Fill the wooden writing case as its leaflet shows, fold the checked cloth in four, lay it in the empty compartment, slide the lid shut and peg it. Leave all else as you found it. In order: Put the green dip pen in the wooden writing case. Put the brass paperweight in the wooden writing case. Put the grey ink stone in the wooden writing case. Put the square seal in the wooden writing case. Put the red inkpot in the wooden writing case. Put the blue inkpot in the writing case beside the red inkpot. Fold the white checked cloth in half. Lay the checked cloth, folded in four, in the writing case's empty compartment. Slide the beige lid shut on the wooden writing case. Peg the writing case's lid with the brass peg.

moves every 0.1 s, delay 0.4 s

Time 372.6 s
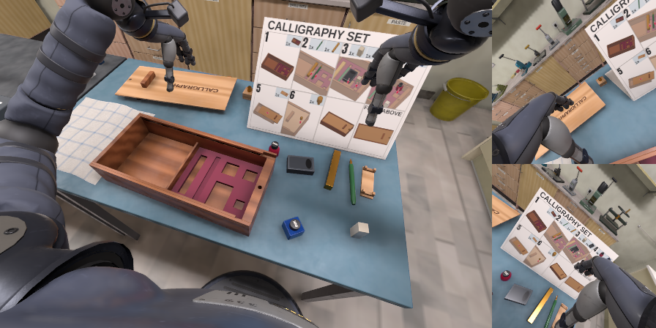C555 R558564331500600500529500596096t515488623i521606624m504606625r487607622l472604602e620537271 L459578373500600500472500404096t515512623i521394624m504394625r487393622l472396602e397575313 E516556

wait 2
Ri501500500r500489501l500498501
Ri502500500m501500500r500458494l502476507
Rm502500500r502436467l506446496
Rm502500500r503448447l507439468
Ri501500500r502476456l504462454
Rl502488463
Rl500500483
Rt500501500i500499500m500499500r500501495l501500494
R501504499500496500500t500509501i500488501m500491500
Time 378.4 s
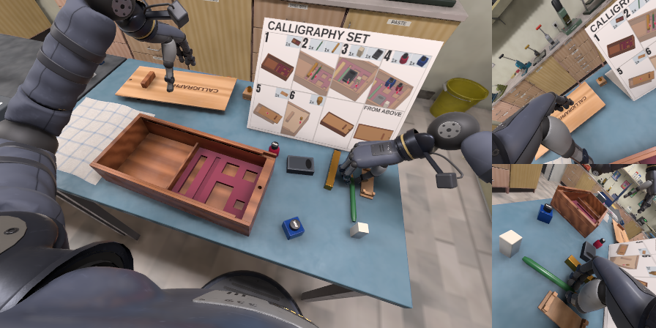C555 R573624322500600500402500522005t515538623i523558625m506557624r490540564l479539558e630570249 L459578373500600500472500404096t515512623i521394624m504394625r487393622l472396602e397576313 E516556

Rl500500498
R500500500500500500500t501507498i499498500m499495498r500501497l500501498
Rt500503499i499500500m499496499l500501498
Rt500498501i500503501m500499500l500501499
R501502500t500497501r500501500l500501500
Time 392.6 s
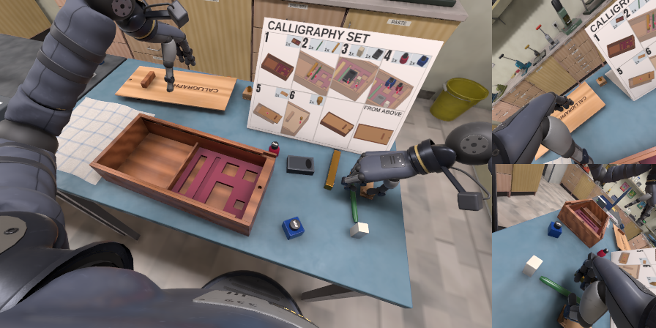C555 R570618310500600500403500523012t517528606i518566607m506543575r490540566l479539560e634568240 L459578373500600500472500404096t515512623i521394624m504394625r487393622l472396602e397576313 E516556

R500502499
R500502500
R500502500
R500503500
R500503500
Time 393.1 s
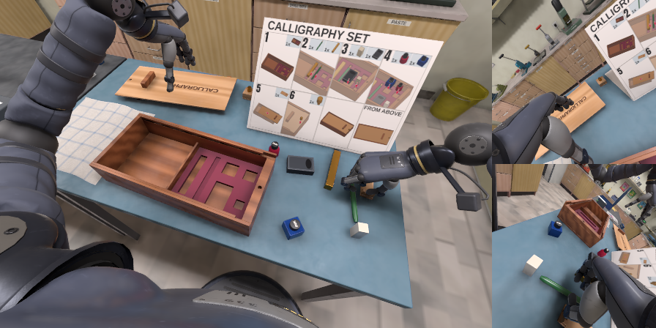C555 R570618310500600500403500523012t517528606i518566607m506543575r490540566l479539560e634568239 L459578373500600500472500404096t515512623i521394624m504394625r487393622l472396602e397576313 E516556

R500503500
R500504500
R500504500
R500504500
hold
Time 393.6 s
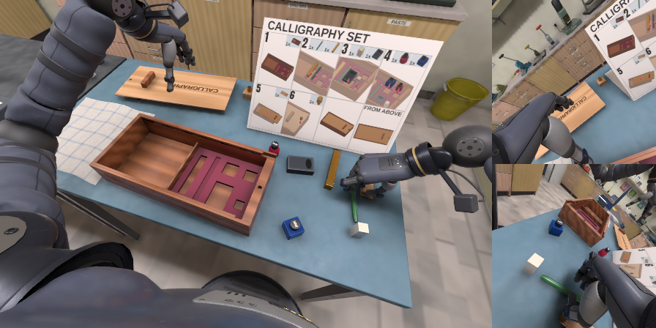C555 R570619310500600500403500523012t517528606i518566607m506543575r490540566l479539560e634568239 L459578373500600500472500404096t515512623i521394624m504394625r487393622l472396602e397576313 E516556

hold
R500500500
R500504500500499500500
R500509500
R500511501500499500500
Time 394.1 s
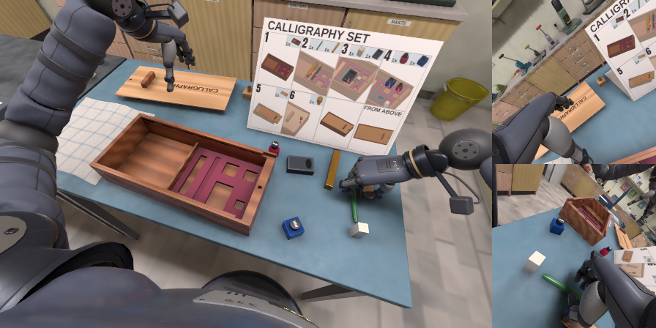C555 R570621310500600500403500523012t517528606i518566607m506543575r490540566l479539560e633569239 L459578373500600500472500404096t515512623i521394624m504394625r487393622l472396602e397576313 E516556

R500511501500498500500
R500510500500498500500
R500509500500498499500
R500506500
R500502500500500500500
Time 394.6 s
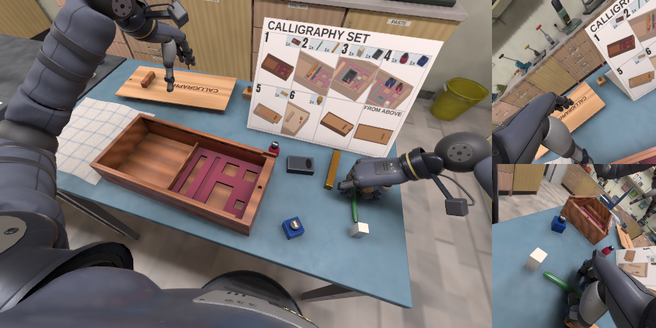C555 R570624310500600500402500521012t517528606i518566607m506543575r490540566l479539560e633570240 L459578373500600500472500404096t515512623i521394624m504394625r487393622l472396602e397576313 E516556

hold
hold
hold
hold
hold
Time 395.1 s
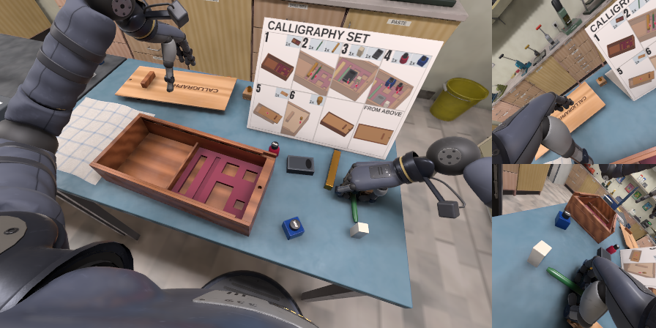C555 R570628310500600500402500519012t517528606i518566607m506543575r490540566l479539560e632572241 L459578373500600500472500404096t515512623i521394624m504394625r487393622l472396602e397576313 E516556

hold
R500502500
R500503500
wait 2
R500502500
hold
Ri499501501
hold
Ri499501502
hold
Rt501504501i500497502
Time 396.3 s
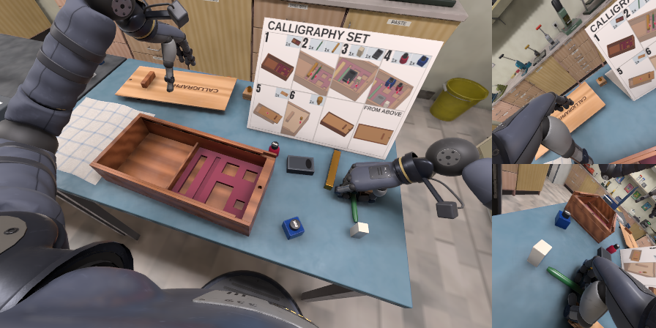C555 R570629311500600500402500519012t517528606i518565607m506543575r490540566l479539560e632572241 L459578373500600500472500404096t515512623i521394624m504394625r487393622l472396602e397576313 E516556

Ri500496501
R501501500t500504500i500495500
R501501499t500503500i501495500
Ri501495500
Rt500502500i501496501
hold
Rt500500499i500499499m500500499r500500499l500500499
Rt500502498i500498498m500500497r500500497l500500497
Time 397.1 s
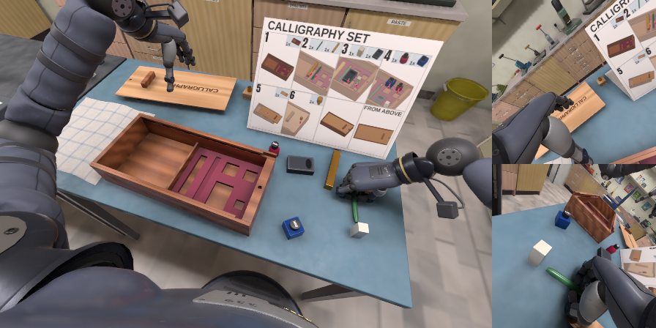C555 R570629310500600500402500519004t518533607i518560607m506543575r490540566l479539560e632572241 L459578373500600500472500404096t515512623i521394624m504394625r487393622l472396602e397576313 E516556

hold
Rt500504498i500496499m500500497r500500497
Rm500500497r500500497l501500498
Rm500500497l501501498
Rm500500497r500500497l501501498
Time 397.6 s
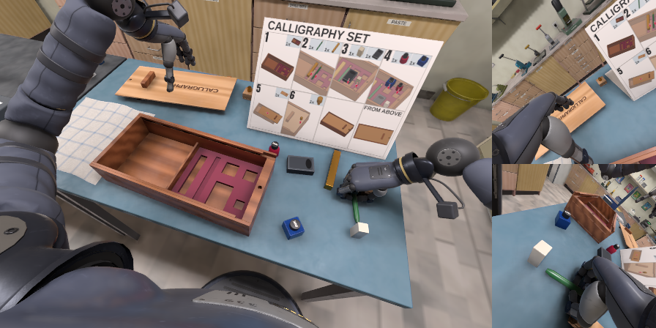C555 R570629310500600500402500519002t517533606i519558607m506543573r490540564l479539558e632572241 L459578373500600500472500404096t515512623i521394624m504394625r487393622l472396602e397575313 E516556

Rm500500497r500500497l500500498
hold
Rm500500497r500501498l500501498
hold
R500499501
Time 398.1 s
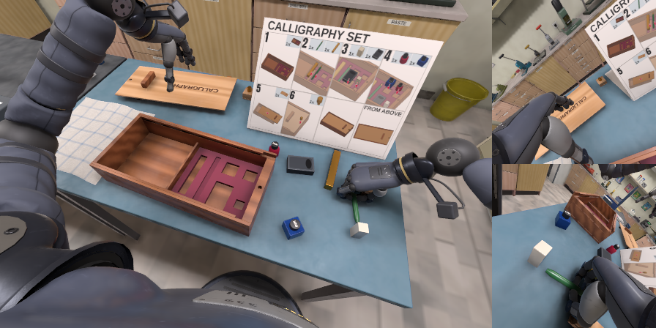C555 R570629310500600500402500519001t517534606i518557607m506544568r490540560l479540555e632572241 L459578373500600500472500404096t515512623i521394624m504394625r487393622l472396602e397576313 E516556

R500496501t501502499m500501499r499501499
R500493500
R500492499
R500491500
R500491501
R500491500
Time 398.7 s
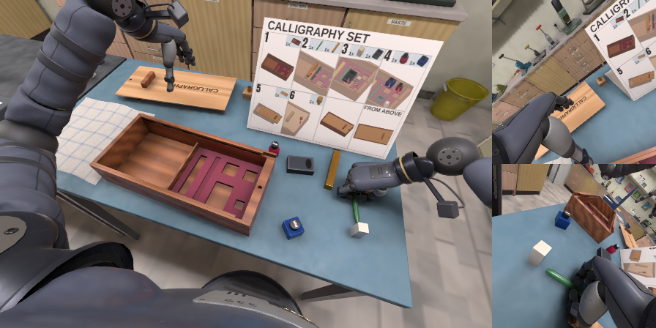C555 R570628310500600500402500519002t518534606i518557608m506544564r490541558l479541552e632572241 L459578373500600500472500404096t515512623i521394624m504394625r487393622l472396602e397576313 E516556

R500491500
R500494500
hold
hold
R499487500
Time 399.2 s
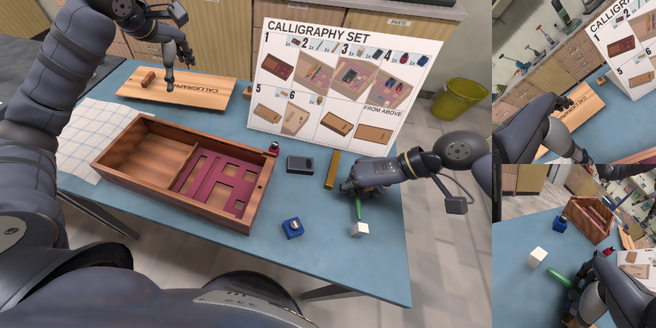C555 R570623310500600500402500519002t518534606i518557608m506545564r490542558l479541552e633570241 L459578373500600500472500404096t515512623i521394624m504394625r487393622l472396602e397575313 E516556

R496475499
R484473496500501500500
R471477494
R463481494500502500500
R461485493500502500500
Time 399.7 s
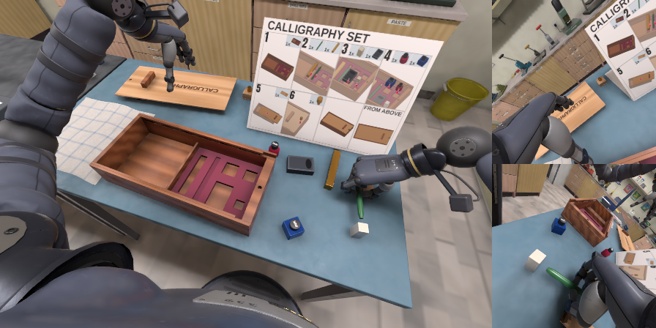C555 R570620310500600500402500519002t518534606i518557608m506545564r490542558l479541552e633569241 L459578373500600500472500404096t515512623i521394624m504394625r487393622l472396602e397575313 E516556

R460487492500502500500t499502499i501496497r500501500e494497520
R460488492500502500500
R459488494500502500500
R458489495500502501500
R458492498500502501500
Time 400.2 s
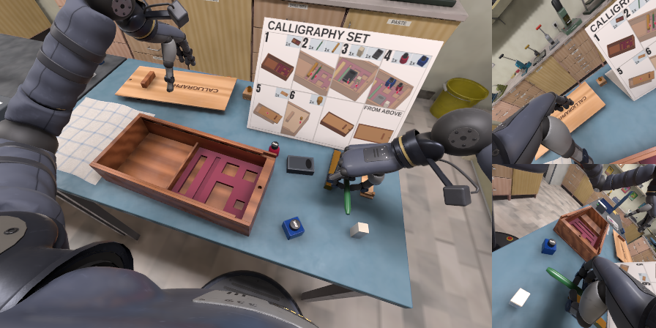C555 R555608308500600500402500522002t518534606i518557608m506545564r490542558l479541552e631568247 L459578373500600500472500404096t515512623i521394624m504394625r487393622l472396602e397575313 E516556

R458494500500503500500
R457496503
R457498505501502500500
R458500508501502500500e470498534
R459502511500502501500
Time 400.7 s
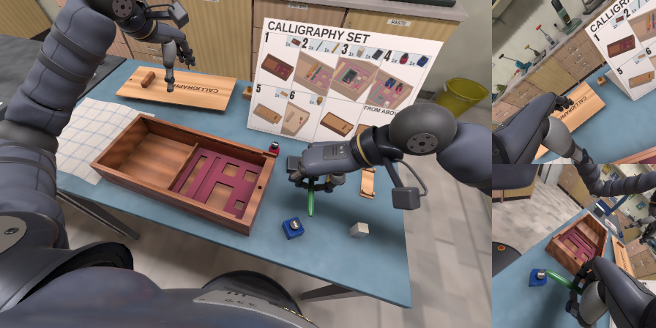C555 R532603305500600500403500525002t517534606i519557607m506545564r490542558l479541552e624568263 L459578373500600500472500404096t515512623i521394624m504394625r487393622l472396602e397576313 E516556

R460505513500502501500
R461506514501502500500
R461507515501502500500
R461507515500502500500
R461508515500502501500
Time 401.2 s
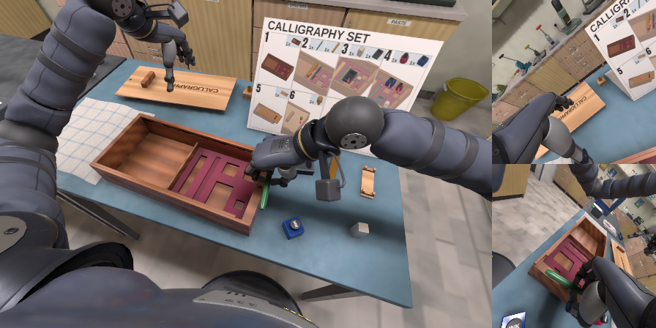C555 R509602308500600500404500529002t517534606i519557607m506545564r490542558l479541552e608568282 L459578373500600500472500404096t515512623i521394624m504394625r487393622l472396602e397575313 E516556

R461508515501502501500
R462509515501502500500
R465512514501502500500
R477520509
R491527504
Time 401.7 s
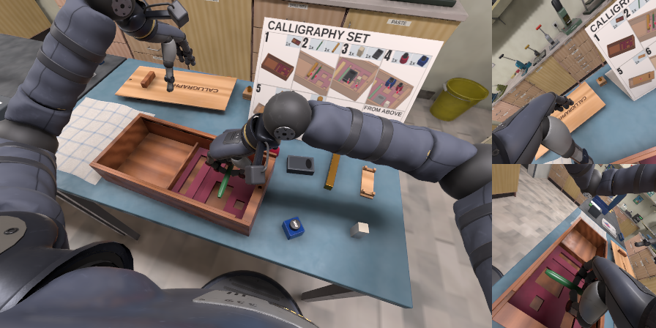C555 R486606317500600500406500533002t517534606i519557607m506545564r490542558l479541552e584571296 L459578373500600500472500404096t515512623i521394624m504394625r487393622l472396602e397575313 E516556

R499527501
R501522500e501508497
R501512500e502504498
R500504500e501502499
hold
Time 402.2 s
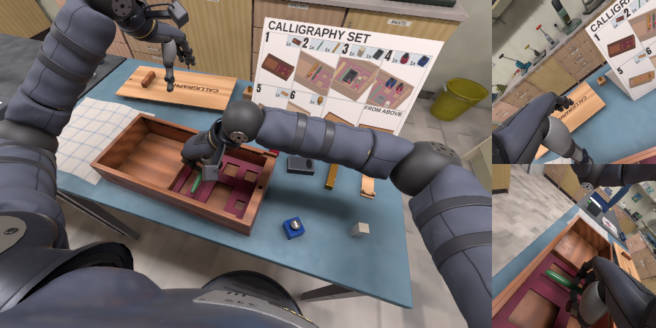C555 R473617322501600500406500535002t517534606i519557607m506545564r490542558l479541552e573576297 L459578373500600500472500404096t515512623i521394624m504394625r487393622l472396602e397575313 E516556

hold
hold
hold
R500503499499504501500
R501506498498507501500
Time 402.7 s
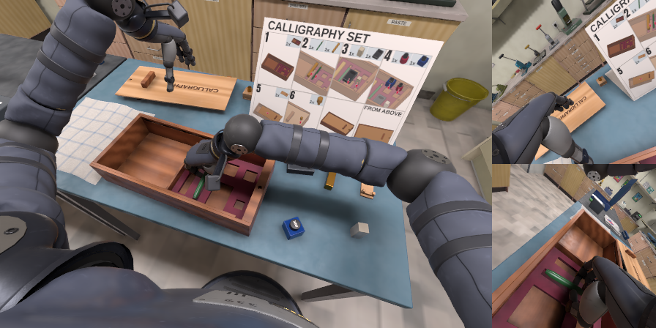C555 R473621322500600501406500535002t517534606i519557607m506545564r490542558l479541552e573578297 L459578373500600500472500404096t515512623i521394624m504394625r487393622l472396602e397576313 E516556

R501507498498505501500
R500505499
R500503500
hold
R500500500
hold
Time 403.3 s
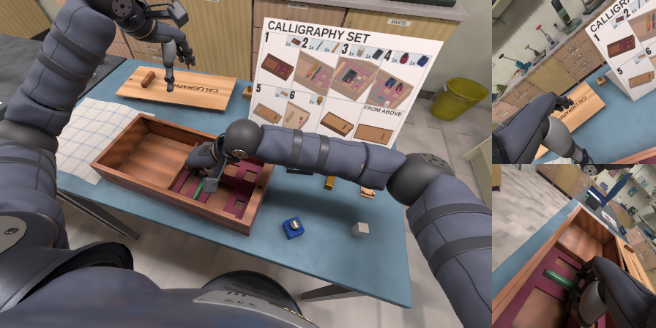C555 R473623322499600499409500541002t517534606i519557607m506545564r490542558l479541552e574580296 L459578373500600500472500404096t515512623i521394624m504394625r487393622l472396602e397575313 E516556

Rt501502499i501497499
Rt500501500i500499500
Rt500499500i500501500
Rt500498500i500502500
Rt500496501i500503499
Rt500497500
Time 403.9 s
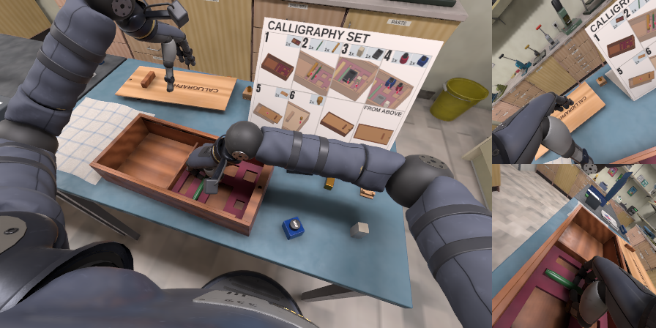C555 R473624322499600499409500541002t518534606i519557607m506545564r490542558l479541552e574580295 L459578373500600500472500404096t515512623i521394624m504394625r487393622l472396602e397575313 E516556

Rt500497500i499502500
hold
Rt500499500i500502501m500500501r500500501l500500501
Rt500501500i500502500m500499504r500499502l500499502
Rr500499502
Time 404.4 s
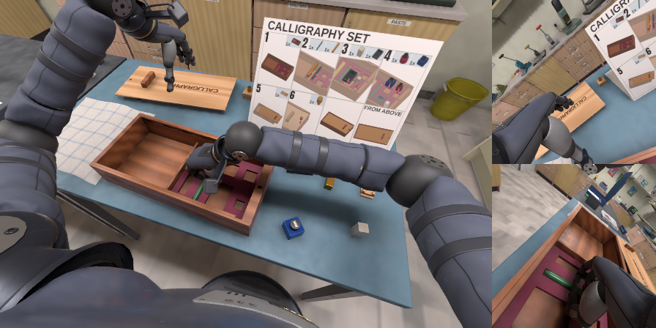C555 R473624322499600499409500541007t517530607i519561607m506545564r490542558l479541552e574580296 L459578373500600500472500404096t515512623i521394624m504394625r487393622l472396602e397575313 E516556

Rr500500502
Rr500500501
hold
Lr500502500
Li501500500m501500500r500520501l501508504
Li502500500r501552487l503537506
Li502500500m502500500r502563458l507561486
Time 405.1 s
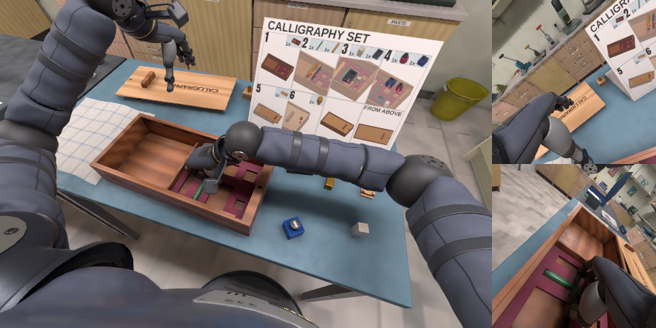C555 R473624322499600499409500541008t517530606i518563607m506544568r490541560l478540554e574580296 L459578373500600500472500404096t515512623i521394624m504394625r487393622l472396602e397575313 E516556

Lr502543447l506555457
Lr502515460l505527453
Li501500500r501501486
Lr500500498l500499493
R500498500 L502500500500501500500t500496501i500507501m500504500r500500497l500499497
R501486499 L512503498500505500500t500488501i500515501m500512500
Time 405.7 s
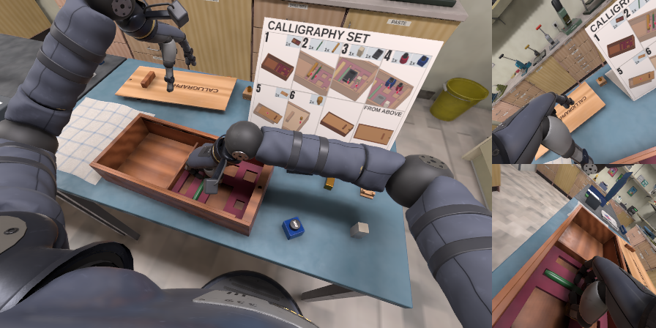C555 R473624322499600499409500541008t517530606i518563607m506544568r490541560l478540554e574580296 L459578373500600500472500404096t515512623i523394624m506394625r489459584l478457590e397575313 E516556

R503473497m500500502r500500502l500500502 L525506496500510500500t500489501i500514501m500512500
R513465489i500500501m500500504r500499503l501499504 L538509495500516500500t500487500i500511500m500512500
R523462481m500500505r500499504 L547511494500519500500t500488500i500511500m500512500
R530462476500500499500r500499503 L550512493500520500500t500487500i500511500m500512500
R532464474m500500502r500500502l500500502 L551512493500521500500t500487500i500511500m500512500
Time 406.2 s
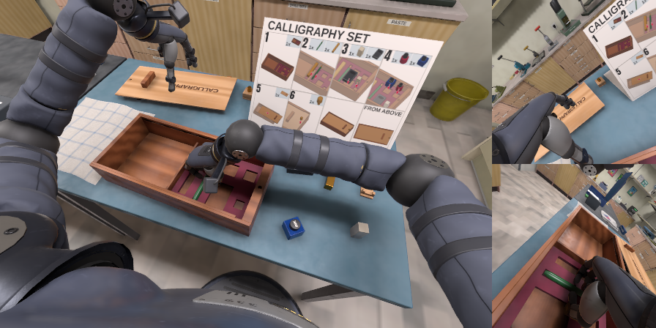C555 R473622322499600499409499541008t517530606i518563607m506544568r490541560l478540554e574579296 L461578373500600500469500405092t515508624i523402626m506398625r490460567l479461560e398576314 E516556

R531465473m500500501r500500502e530479493 L550513493500521500500t500489500i500512500m500512500
R531465473500500500500e530478491 L549513492501521500500t500490500i500510500m500512500
R532465473 L548513490501522499500t500491500i500506500m500505500
R531467473500500499500 L548513487500522499500t500498500i500503500m500505500
R524473478 L548513484500521500500t500497500
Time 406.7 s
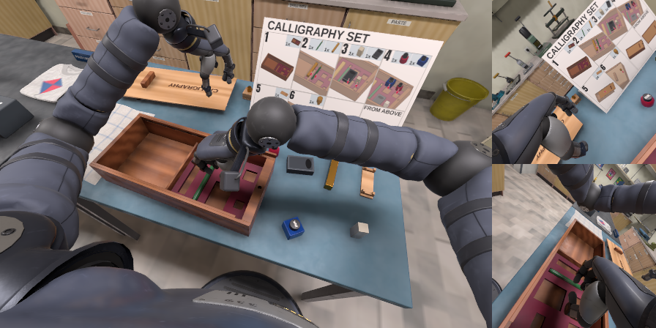C555 R485602312499600499409500541008t517530606i518563608m506543573r490540565l479539559e586570295 L485584370500600499439499421054t515488624i524421626m506418625r490460566l478461559e411581320 E516556

R517481485 L546513482500521500500i500503499
R509490493 L545513480500522500500t501490498i499506499m500505499r500499498l500500498
L544513478500522499500t500498500i500501500m500502500r500500499l501500500
L543513475500522499500i500498500m501500500
L541513473500522500500r500500501l500500501
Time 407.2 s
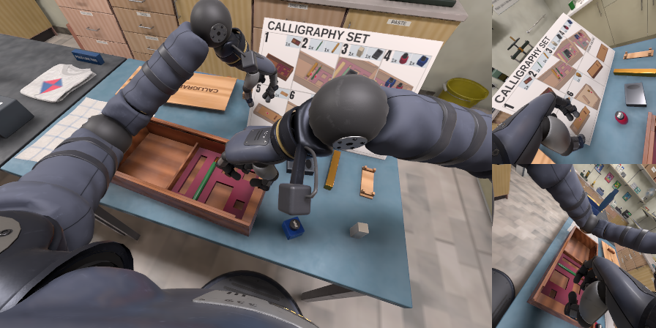C555 R502584298500600501409499541008t517530606i518563608m506543574r490540566l479539560e602558289 L514593363499600500410499456032t515477624i524431626m506430625r490460566l478461559e431585326 E516556

L540513472500522500500m500498500
R500500499 L540513470500522499500
L540513470500521499500
L538513470500521500500
R500500500 L535513472500520500500
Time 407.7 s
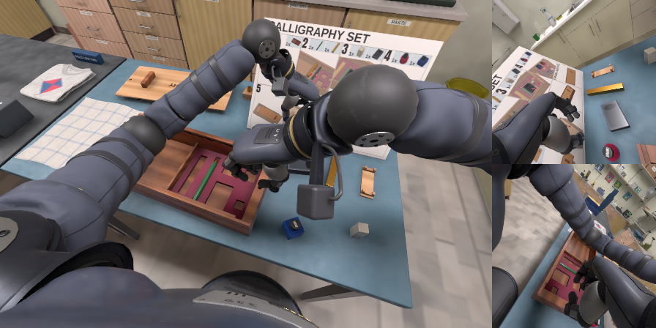C555 R503582296500600500409500541008t517530606i518563608m506543574r490540566l479539560e602558288 L535599351499600500400499492028t515474624i523432625m507432625r490460566l479461559e446587327 E516556

L529514477500516500500
L518516486500509499500
L507517495500504499500
L500511500
L499504500
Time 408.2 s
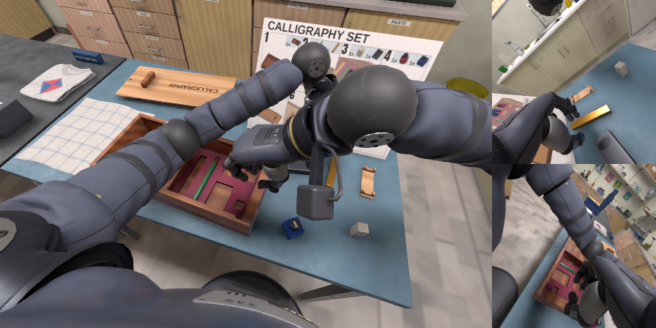C555 R503582296500600500409500541008t517530606i518563608m506543574r490540566l479539560e602558288 L556606335499600500405500532029t515475624i523431625m506431625r490460566l478461559e465587325 E516556

hold
hold
L499509499500499500500
L498518499500498500500
L499520500
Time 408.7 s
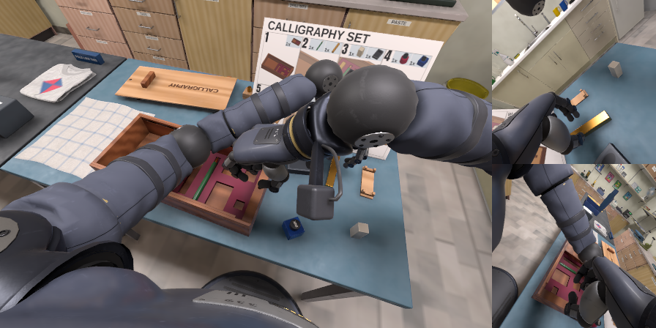C555 R503582296500600500409500541008t517530606i518563608m506543574r490540566l479539560e602558288 L561613331500600500409500540029t515475624i523431625m506431625r490460566l478461559e469589322 E516556

L499516500
L500510500
hold
hold
hold
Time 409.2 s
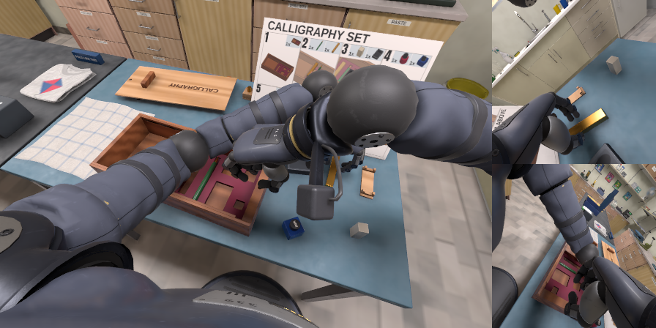C555 R503582296500600500409500541008t517530606i518563608m506543574r490540566l479539560e602558288 L561619331500600500408500539029t515475624i523431625m506431625r490460566l478461559e468592321 E516556

Lt500495500i500507500m500508500
Li500510500m500510500
Lt500495500i500506500m500505500
Lt500496500i500499500
Lt500493498i500503499m500504498
Lt502478492i498511496m499512495r500500497l501500498
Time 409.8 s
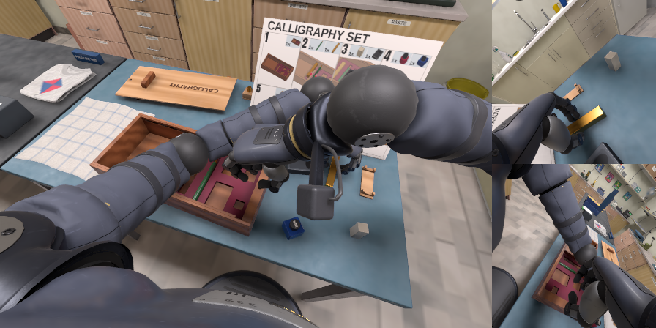C555 R503582296500600500409500541008t517530606i518563608m506543574r490540566l479539560e602558288 L561621331500600500408500539023t515473624i524435625m506434625r490460566l478461559e467593320 E516556

Lt504465483i497519493m499519491
Lt504463481i497519492m499520490r500500497l501500497
Lt504464482i497519492r500500497
Lt504465483i497519493r500500497l500500498
Lt504467484i497518493m497518491r500500497l500500498
Lt503470486i498516494m497516492r500500497l500500498
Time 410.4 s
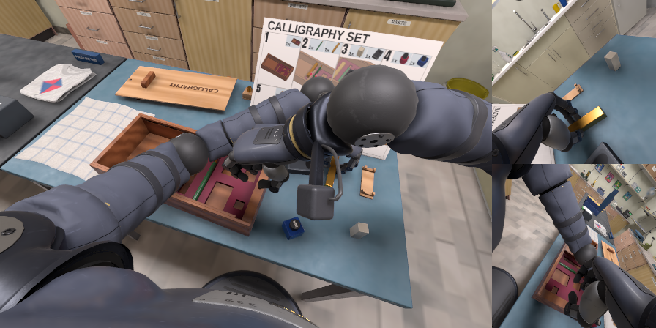C555 R503582296500600500409500541008t517530606i518563608m506543574r490540566l479539560e602558288 L561621331500600500408500539014t515468624i523439625m506439625r490460564l479460558e467593320 E516556

Lt503473489i499514495m498515494l500499498
L499492500t503476490i499513495m501513494r500499497l500499498
L499478500t502476491i499512496m501512495l500499498
L493464502501500500500t501478492m500511495l500499498
L481455504501500501500t501479492i499511496r499499499
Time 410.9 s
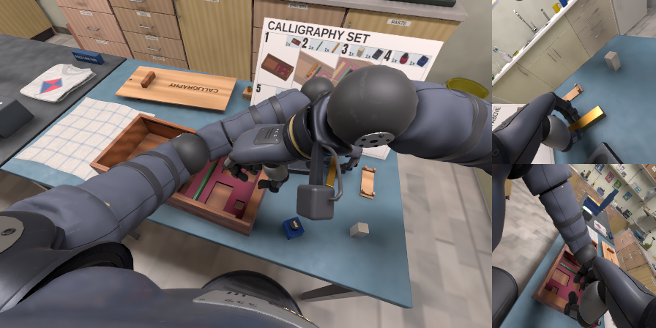C555 R503582296500600500409500541008t517530606i518563608m506543574r490540566l479539560e602558288 L561621331500600500408500539014t515468624i522439625m505439625r490460559l479460554e467593320 E516556

L467458507501500502500t501480493i499510497m499510495l500499499
L457466510500499503500r499499499
L452474512500499503500t501479492m499511495r500498499
L450477511500500503500
L449479508500500503500
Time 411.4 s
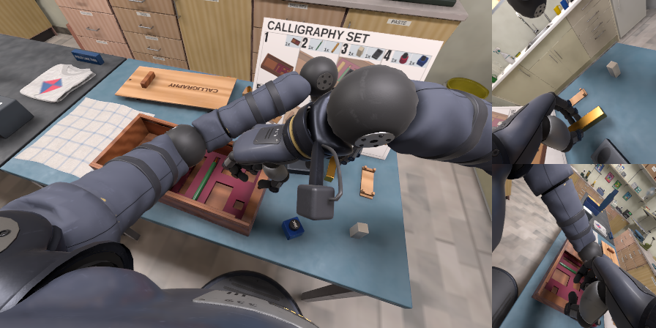C555 R503582296500600500409500541008t517530606i518563608m506543574r490540566l479539560e602558288 L556609332499600500408499539014t516468624i524439625m506439625r490459557l478459552e465588324 E516556

L447482505501500503500t502478492i498511496
L446487501501499503500t502477492m500512495
L445491497500499503500i498512496
L445496494500500503500
L445500490500500503500t502478492e450498488
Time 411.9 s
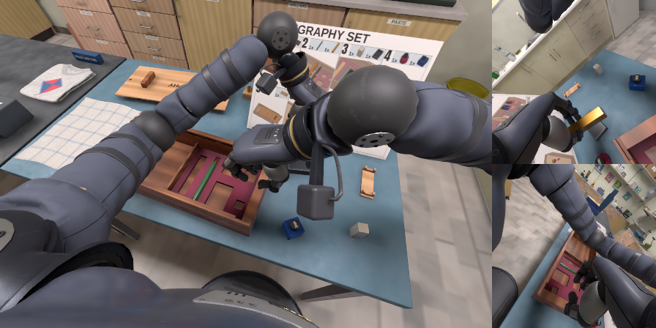C555 R503582296500600500409500541008t517530606i518563608m506543574r490540566l479539560e602558288 L531594337495600501408495538014t515468624i524439625m506439625r490457556l478458551e448584328 E516556

L446503487500500503500e443490485
L446504486500500503500t502479492i498510496m499511494e443488480
L446505485499499503500t502480493m499510495e447492474
L447506485500499503500e450493470
L451511487t502479492e452492466
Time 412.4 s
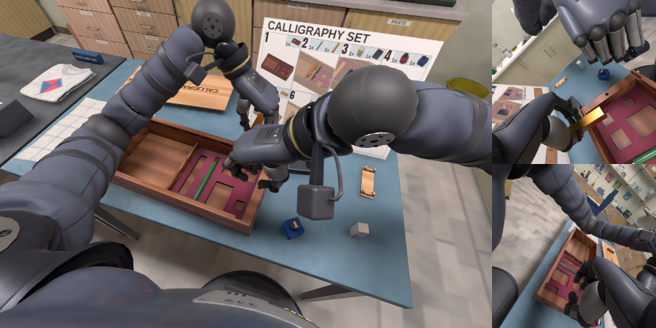C555 R503582296500600500409500541008t517530606i518563608m506543574r490540566l479539560e602558288 L501591336490599503408490537014t515468624i524439625m507439626r490457556l478458551e423583324 E516556

L456519488500500502500t502478492i498511496m499511495
L468528491t502477491
L486534496t502476491i498512496m500512495
L498533500
L501527500
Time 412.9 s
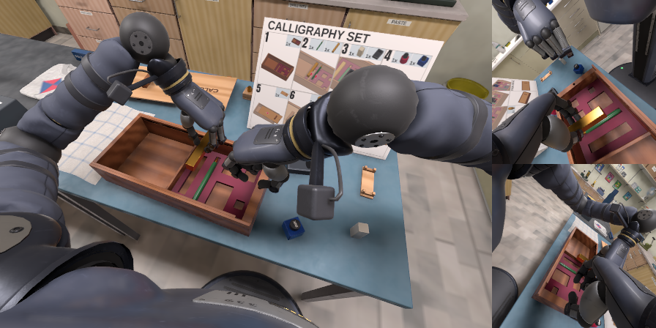C555 R503582296500600500409500541008t517530606i518563608m506543574r490540566l479539560e602558288 L470596328486599504408485536014t515469624i524439625m506439625r490457556l478458551e390577305 E516556

L500517500
L500506499t502477492
hold
Lt502479492i498511496m498511494
hold
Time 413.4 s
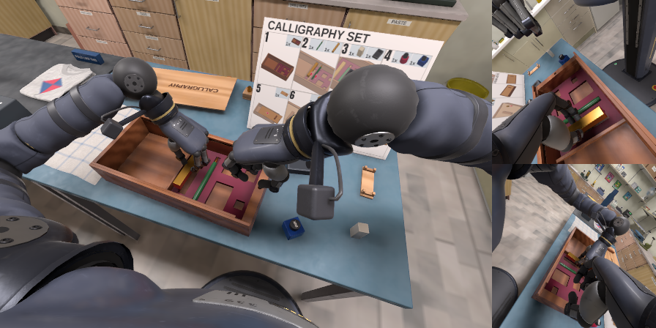C555 R503582296500600500409500541008t517530606i518563608m506543574r490540566l479539560e602558288 L464612326485599503408485536014t515468624i524439625m507439626r490457556l478458551e385579298 E516556

L500499500t502480493m499511495
L500499500500500501500t502478492
L500498499499500501500t502477491i499512496m500511495
L501498498498500502500
L501502498
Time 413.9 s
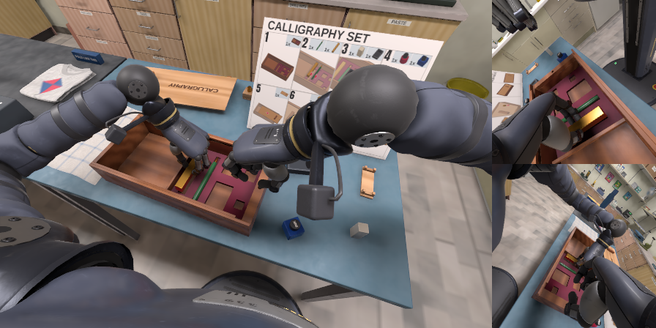C555 R503582296500600500409500541008t517530606i518563608m506543574r490540566l479539560e602558288 L464614326485599504408484536014t516468624i523439625m506439625r490457556l478458551e385579298 E516556

L501505499
L500505500t502478492
L501503500
L502501501
L503500501500500499500t502479492i498511496
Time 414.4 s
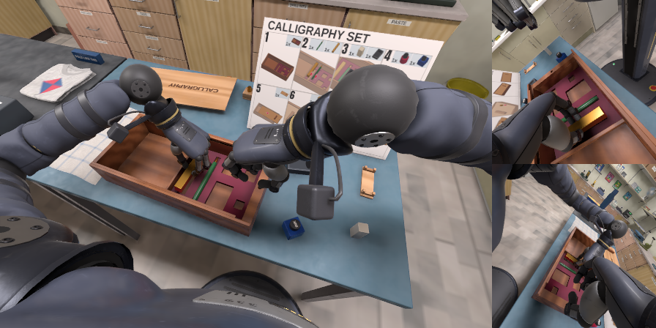C555 R503582296500600500409500541008t517530606i518563608m506543574r490540566l479539560e602558288 L464614326482598502408483536014t516468624i524439625m507439625r490457556l478458551e386580299 E516556

L502500501499500496500
L500500501499500493500
L498500501499500492500
L498500500498500491500
L498501500498500493500
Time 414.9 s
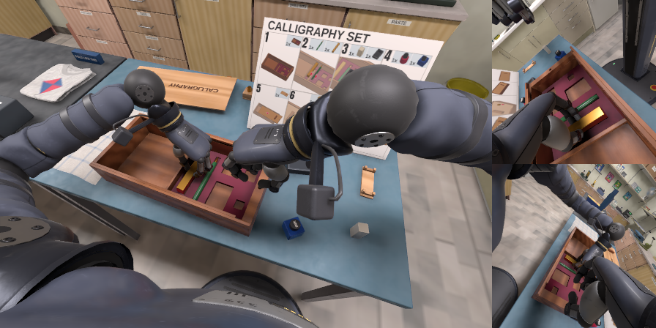C555 R503582296500600500409500541008t517530606i518563608m506543574r490540566l479539560e602558288 L465617326484599501408484536014t516468624i524439625m507439625r490457556l478458551e386581298 E516556

L498502499499500496500
hold
hold
hold
hold
